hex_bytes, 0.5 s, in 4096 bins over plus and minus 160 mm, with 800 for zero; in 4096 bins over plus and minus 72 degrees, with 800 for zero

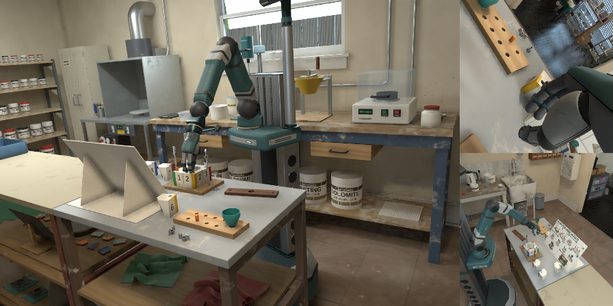R -186 403 1329, -11 99 5, -34 1 -94, 20, tips 15 30 124, 24 64 125, 6 65 125. Base. Camera 1346, -2 26 97, 100 8 0

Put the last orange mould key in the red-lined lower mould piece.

AC7D388447F284E7BBCB4800800800800800800800800800800800800
